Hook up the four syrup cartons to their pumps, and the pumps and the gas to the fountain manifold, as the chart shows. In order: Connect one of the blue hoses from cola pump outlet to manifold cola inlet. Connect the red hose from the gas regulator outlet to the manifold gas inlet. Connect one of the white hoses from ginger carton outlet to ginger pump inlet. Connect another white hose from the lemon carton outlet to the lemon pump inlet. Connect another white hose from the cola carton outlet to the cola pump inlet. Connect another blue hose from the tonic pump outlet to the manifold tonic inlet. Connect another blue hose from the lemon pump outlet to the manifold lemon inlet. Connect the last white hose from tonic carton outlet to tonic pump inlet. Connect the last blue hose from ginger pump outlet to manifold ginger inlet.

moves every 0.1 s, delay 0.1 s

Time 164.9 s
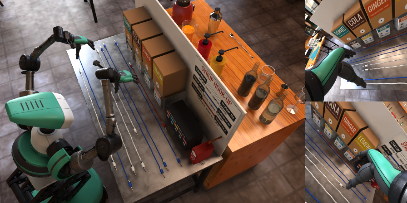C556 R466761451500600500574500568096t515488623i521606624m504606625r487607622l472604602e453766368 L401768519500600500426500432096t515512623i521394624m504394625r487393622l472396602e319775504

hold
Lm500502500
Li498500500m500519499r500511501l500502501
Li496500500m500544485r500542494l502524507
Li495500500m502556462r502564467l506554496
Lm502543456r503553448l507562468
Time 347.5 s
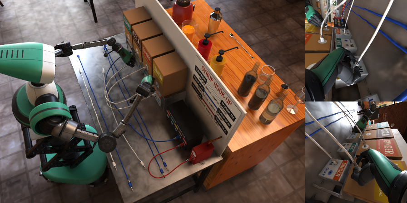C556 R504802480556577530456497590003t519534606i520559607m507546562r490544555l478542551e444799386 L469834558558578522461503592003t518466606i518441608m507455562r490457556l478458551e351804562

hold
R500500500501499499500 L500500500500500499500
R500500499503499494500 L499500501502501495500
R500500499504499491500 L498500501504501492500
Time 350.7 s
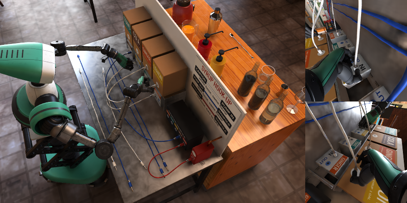C556 R501801479582552525461518590015t518525607i517568608m506543574r490542564l478539559e439803378 L467834557574552542461482590015t517474606i517432608m507457574r490459564l478460558e340804565

Rr500499501 Lr500501501
R501499499 L500499500
Rt500504500i500496500r500499501 L500498499t500497500i500504500l500501501
Rt500505500i500495500 Lt500495500i500505500
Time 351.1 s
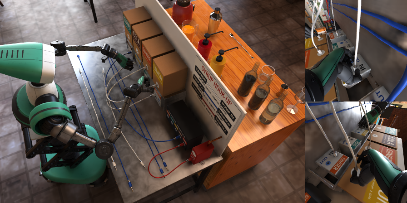C556 R502801479582552525461518590015t518525607i517568608m506543574r490541565l479539560e440803378 L467834557574552542461482590015t517474606i517432608m507457574r490460566l479460559e340804565

Ri500495500 Li500505500
Rt500503500i501494500 L500500500i501505500
Ri501494500 Li501505500
Rt500502500i501494500 Lt500499500i501505500
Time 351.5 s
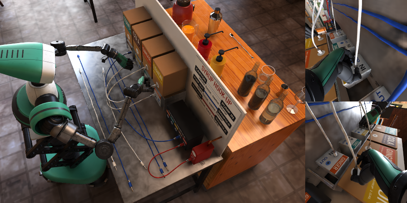C556 R502801479582552525461518590007t518531607i518561608m506543574r490540566l479539560e440803378 L467834557574553542461482590007t517469606i518438608m507457574r490460566l479461560e340804565

Rt500502500i501494500 Lt500498500i500505500
Rt500503500i500494500 Lt500497500i500505500
Rt500504499i500494499 Lt500496500i500505500
Rt500502499i500499499 Lt500496500i500501499
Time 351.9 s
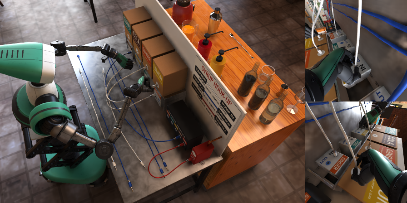C556 R502801479582552525461518590001t518533607i519556609m506543574r490540566l479539560e440803378 L467834557574553542461482590003t517467606i518443608m507457574r490460566l479461560e340804565

Rt501508495i502491494m500500499r500500499l500500499 Lt500500499i500502499
Rt502517490i504482488m500500497r500500497l500500497 Lt501491495i502510493m500500499r500500498l500500498
Rt503523485i505478483l501500497 Lt502484490i504518488m500500497r500500497l501500497
Ri505478483m500500497r500500497 Lt502482489i504519487
Ri505477482m500500497r500500497l501501497 Lt502486492i503515490m500500497r500500497l501499497
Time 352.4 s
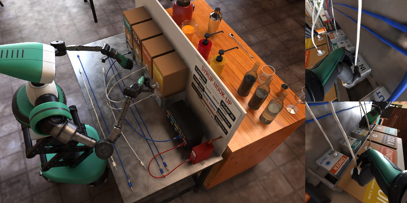C556 R502801479582552525461517590000t518534607i519555609m506543571r490540563l479539557e440803378 L467834557574553542461482590000t517465606i518444608m507457572r490460564l479461558e340804565

R502499500m500500497 L501499501t501491495i502511493m500500497r500500497
R503499500m500500497r500500497 L502499502m500500497l501499498
R504499501t503524484m500500497r500501497l500500498 L504499503t501490494i502512492m500500497r500500497l500500498
R505499501 L505499503t501488493i502514491m500500497l500500498
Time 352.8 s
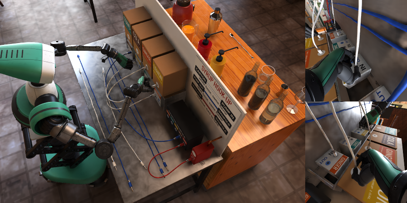C556 R502801479581552526461517590000t518534607i519555609m506543568r490540560l479540554e440803378 L467834557574553542461482590000t518465606i520444608m507457568r490460561l479460555e340804565

Rm500500497r500501497l500500498 Lt502486492i503516489m500500497r500500497l500500498
Lt502483490i504518487m500500497l500499498
Lt502481489i504519486r499499498
Rm500501498r500501499l500501499 Lt502479487i505521484m500499498
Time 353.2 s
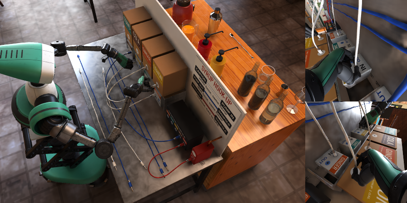C556 R502801479581552526460517590000t518534607i519555609m506543565r490541557l479540552e440803378 L467834557574553542461482590000t518466606i519444608m507457565r491460558l479460553e341804564

R506500501 L505500503l500499499
R508501502 L507500504r500499499
R511501504 L510500506m500499499
R514501505 L513500507
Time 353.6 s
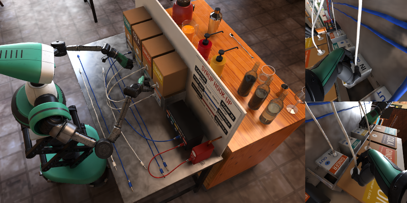C556 R502801479581552526460518590000t518534607i519555609m506544563r490542556l478541551e440803379 L467833557574553542461482590001t519466606i519444608m507456563r490459557l478459551e341804564

R517502506 L516501509r500498499
R519503507 L519501510
R518503506 L517501509t500478486i505521485
R513502504 L512500508
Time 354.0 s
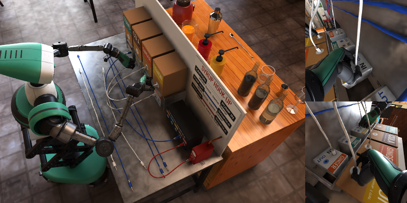C556 R505800481581552526460517590000t519534607i519555608m506544563r490542556l478541551e441802381 L471833558574553542461482591001t522466606i519445606m507455563r490457556l478458551e345805563

hold
hold
R509502502 L508501506
R505502500 L504501504
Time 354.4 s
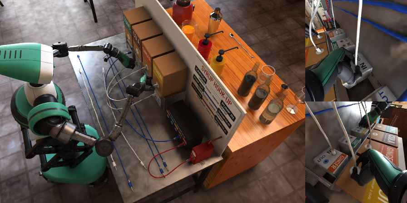C556 R505800481581552526460518590000t520534607i519555608m506544563r490542556l478541551e441802382 L471833558574553542462482591001t522466606i519445606m507455563r490457556l478458551e345805563

R501502498 L500501503
R499502497t501523485m500501500r499501499l500501499 L497501501t500478487i505520487
R499502498t500517489i503485488m500500502r500500501l500500501 L497501501t499484491i503514491m500501503r500501502l500501501
Rt499503496i500500496m500499507r500499504l501498505 Lt497497498i500499498m500502507r500502506l500501503
